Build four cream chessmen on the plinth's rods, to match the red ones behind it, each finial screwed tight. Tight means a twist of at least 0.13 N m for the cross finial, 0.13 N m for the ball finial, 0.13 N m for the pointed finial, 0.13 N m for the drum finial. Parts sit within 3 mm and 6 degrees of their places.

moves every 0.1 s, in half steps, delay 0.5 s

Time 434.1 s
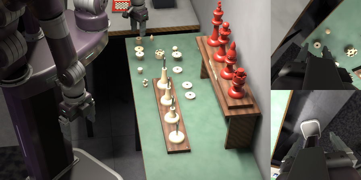C541 R449742479499600500436500423094e430619490 L497778667500600500565500424050e485656644

hold
hold
L499498498500500500471
hold
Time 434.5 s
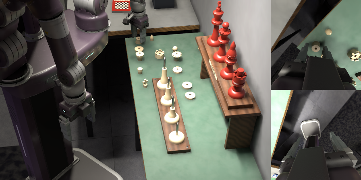C541 R449742479499600500436500423094e430619490 L498786665500600500565500424050e487662645

hold
L500500500
hold
L500500500500500500493
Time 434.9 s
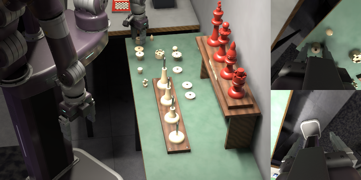C541 R449742479499600500436500423094e430619490 L497788665500600500565500424045e487664646

hold
L499500498502500499504
hold
hold
hold
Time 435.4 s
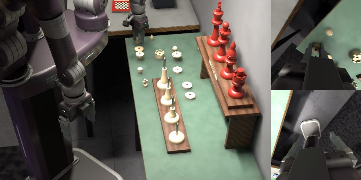C541 R449742478499600500436500423094e430619490 L497788665500600500565500424027e487664646

hold
L499476498
L499450496
L503422490
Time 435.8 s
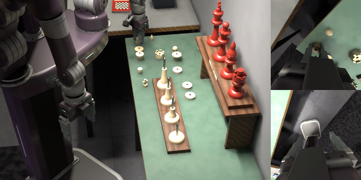C541 R449742479499600500436500423094e430619490 L498788665500600500565500424027e487664646

L508406478
L521414456498502501500
L536434432
L547458410498506501500
L556476393497512500500
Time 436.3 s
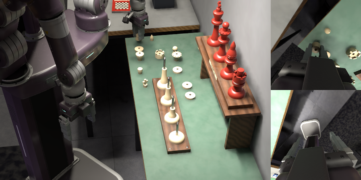C541 R449742479499600500436500423094e430619490 L498781664501600501565500424027e487659644

L560484385497516500500
L557484385497518500500
L556484383499520498500
L556486383498520497500
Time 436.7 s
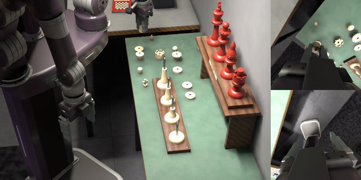C541 R449742479499600500436500423094e430619490 L505764651500600501563501423027e490641630

L559486383496522498500
L559484383497522500500
L556484383497522500500
L551484382496520498500
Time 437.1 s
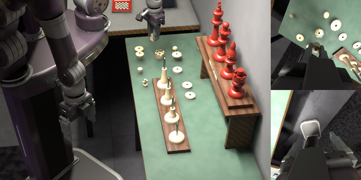C541 R449742478499600500436500423094e430619490 L515761630499600501554502416027e497637618

L540484375496518498500
L528484372497518500500
L513484373497518500500
L501484370497518500500
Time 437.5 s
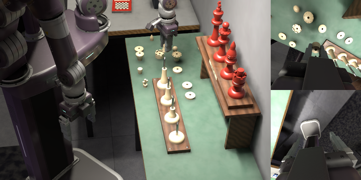C541 R449742478499600500436500423094e430619490 L528758605500600502540502409027e505635600

L494482371496518501500
L491482371496516501500
L490484373496514501500
L491484371497512500500
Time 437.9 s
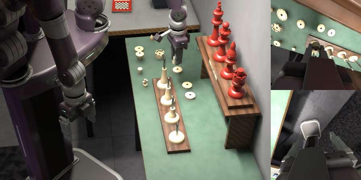C541 R449742478499600500436500423094e430619490 L535755579500600502527502404027e507634583

L491484371497508500500
L490486373496506501500
L490490376496506501500
L489498382
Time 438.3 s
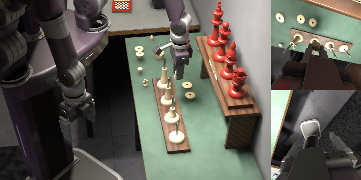C541 R449743478499600500436500423094e430619490 L534752552500600501515501401027e504633566

L491522403498498501500
L495546431498496501500
L498552461
L498546484
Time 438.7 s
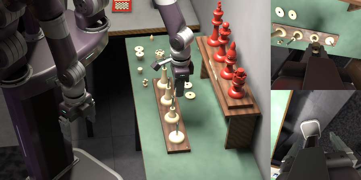C541 R449743478499600500436500423094e430619490 L532749525500600501509501400027e500634551

L499526496
L497508500499500498500
hold
hold
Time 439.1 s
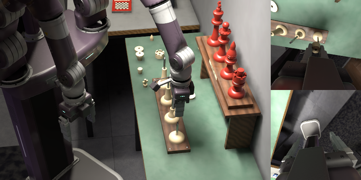C541 R449743478499600500436500423094e430619490 L531755506499600501510501401027e500643539

hold
L500502500
L500504500
L498506501
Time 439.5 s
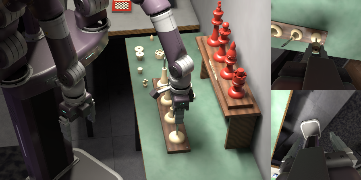C541 R449742478499600500436500423094e430619490 L531760505500600500510500401027e501648536

L498506501
L498506501
L498508501
L498508501
L498508501
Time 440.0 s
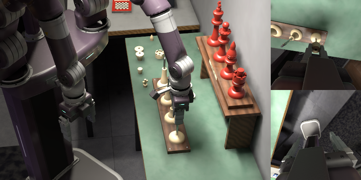C541 R449743478499600500436500423094e430619490 L531761505500600500510500401027e501648536

L498510501
L498508501
L498506501
hold
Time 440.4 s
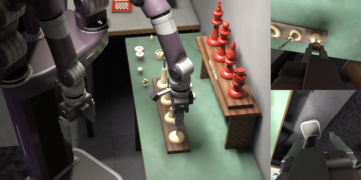C541 R449743478499600500436500423094e430619490 L531763505500600500510500401027e502650536

hold
hold
L500516503
L500536503
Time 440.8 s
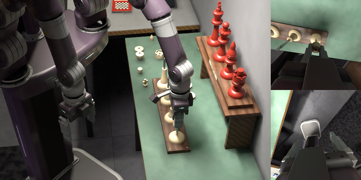C541 R449743478500600500436500423094e430619490 L530765505500600500510500400027e502651535

L500550503
L501550502
L501536502
L500522503
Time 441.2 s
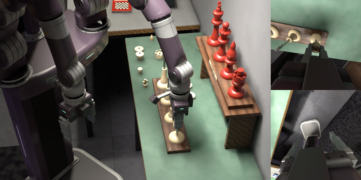C541 R449743478499600500436500423094e430619490 L530766505500600500510500401027e502652535

hold
hold
hold
L498502501500500500516
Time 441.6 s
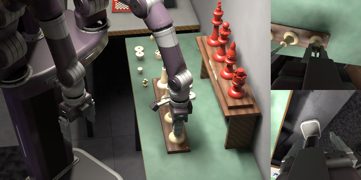C541 R449743478500600500436500423094e430619490 L531775505500600501510501401027e504659533

L498500501
hold
hold
L498486501
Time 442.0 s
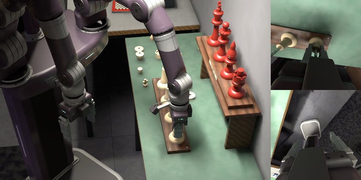C541 R449743478500600500436500423094e430619490 L531778505500600500510500401027e505662532

L498464501
L498436504
L499410508
L499400518500498500500
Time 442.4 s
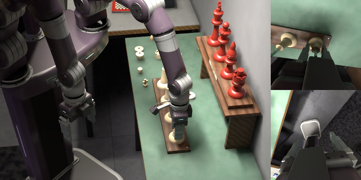C541 R449743478499600500436500423094e430619490 L531778505500600500510500401043e505662532

L499408531501496502500
L502428549501498502500
L504446568501504502500
L506470589501508502500
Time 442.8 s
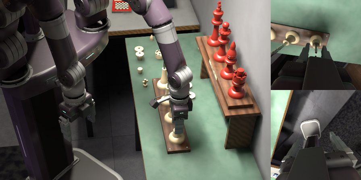C541 R449743478499600500436500423094e430619490 L531765506501600500510500400043e502651535

L505494605503508500500
L507514616503508500500
L506528619503506500500
L506534622502504499506
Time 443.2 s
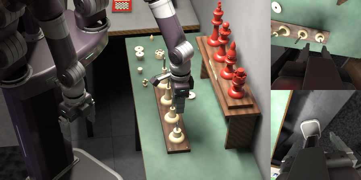C541 R449743478499600500436500423094e430619490 L531749515500600499510499400043e499637545

L507536621502502499500
L507538624503502500508
L507538624503500500500
L507536624502498499505
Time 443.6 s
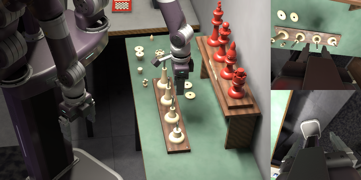C541 R449743478499600500436500423094e430619490 L533751536500600500505500400043e501634554

L506536622
L504538623
L505540620504498499500
L505542615
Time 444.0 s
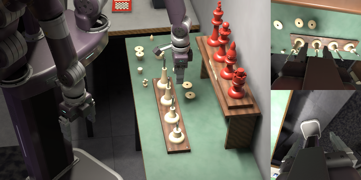C541 R449743478500600500436500423094e430619490 L535759561500600499503499400053e508637567

L506546609503500500500
L505544588502502499503
L502538554
L500528526
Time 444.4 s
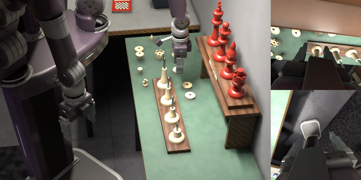C541 R449742478500600500436500423094e430619490 L538767587500600499504499400058e514643584

L499512508
hold
hold
L497498500500502500500
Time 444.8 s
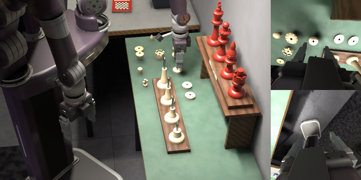C541 R449742479499600500436500423094e430619490 L540777607500600499503499400061e518652600

hold
hold
L498514497
L496530495
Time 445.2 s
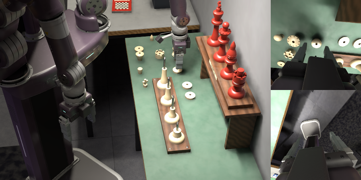C541 R449743478499600500436500423094e430619490 L540780609500600500503500400061e519656603

L496536495
L496532495502500499500
L498524497
L497514500
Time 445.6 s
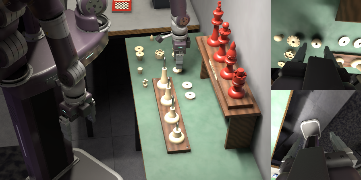C541 R449742478499600500436500423094e430619490 L540780609500600500502500400061e519656603

L497504500
L497500500
hold
L498498501500500500475
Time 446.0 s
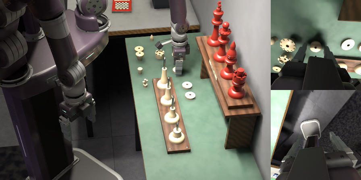C541 R449742478499600500436500423094e430619490 L539788608500600500502500400061e521662603

hold
hold
hold
hold
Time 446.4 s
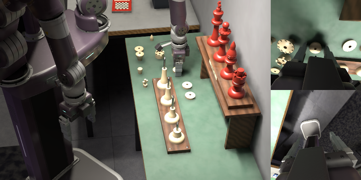C541 R449742478499600500436500423094e430619490 L539789608500600500502500400061e522664603

L497498500500500500494
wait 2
L498476497
L498454497
L494426495
L490404490500502500500
L486394478500498500500
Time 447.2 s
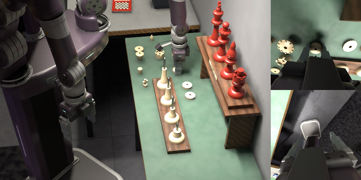C541 R449742478499600500436500423094e430619490 L540789608500600500502500400041e522665603

L480392468498492501500
L473400455498488501500
L468408442500488503500
L461422429500492503500
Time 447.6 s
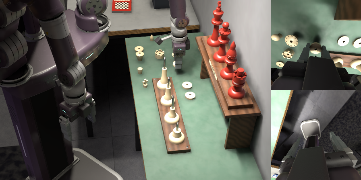C541 R449743478499600500436500423094e430619490 L539778607501600501502500400041e519656602

L454434421497496502500
L456456423497500502500
L460476432497504502500
L474500454498504501500
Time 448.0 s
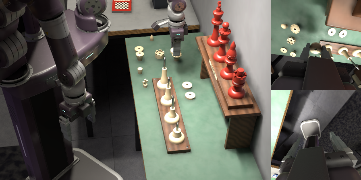C541 R449742478499600500436500423094e430619490 L535756599501600501508501400041e508636595

L486514475498504501500
L493514491
hold
hold
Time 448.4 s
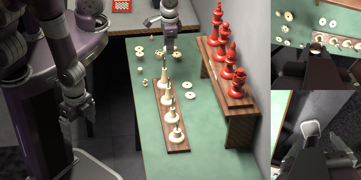C541 R449743478499600500436500423094e430619490 L526743584501600501510501401041e496624585

hold
L497500500
L496504498
L496506498
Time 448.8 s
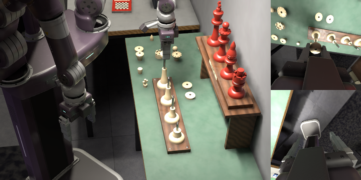C541 R449743478499600500436500423094e430619490 L523746579500600500508500400041e495624581

L496506498
L497506500
L497506500
L498506501
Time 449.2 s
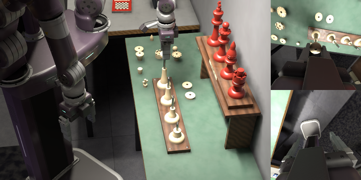C541 R449742478499600500436500423094e430619490 L523746579500600500508500400041e496624581

L498508501
L497508500
L497508500
L498508501
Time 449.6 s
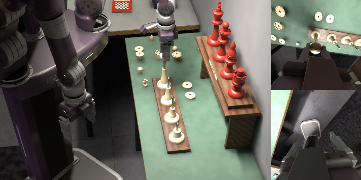C541 R449742478499600500436500423094e430619490 L523748579500600500508500400041e497625581

L498510501
L499508498
hold
hold
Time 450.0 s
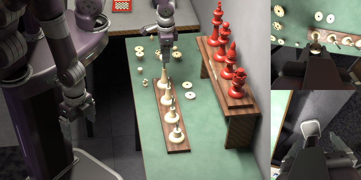C541 R449743478499600500436500423094e430619490 L523750579500600500508500400041e498627581

L499516498
L499534498
L499542498
L499542498
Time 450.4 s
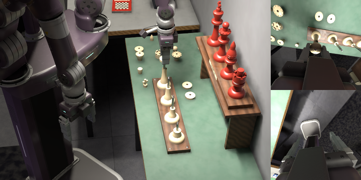C541 R449742478499600500436500423094e430619490 L523751579500600501508501400041e500628581

L499532498
L499518498
hold
hold
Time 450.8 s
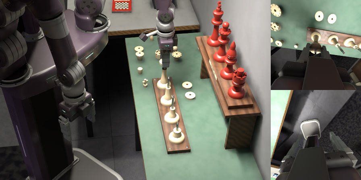C541 R449742478500600500436500423094e430619490 L523756579500600501508501400041e503631580

hold
L500498500
hold
hold
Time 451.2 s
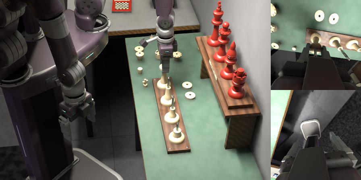C541 R449742478500600500436500423094e430619490 L523762579500600501508501400041e507637580

hold
L497498500
hold
hold
hold
